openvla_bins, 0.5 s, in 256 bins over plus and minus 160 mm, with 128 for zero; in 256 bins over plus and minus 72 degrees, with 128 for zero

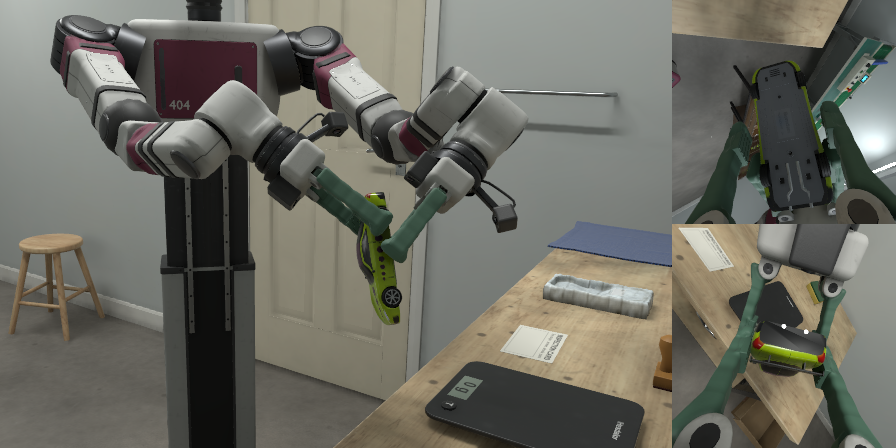R 41 2 746, 78 62 -5, 9 -19 -98, 63. L 64 33 744, -63 75 -21, 9 -20 -98, 77. Camera 1295, 2 -97 -23

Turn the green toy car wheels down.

128 128 128 128 128 128 138 147 102 135 128 127 126 226
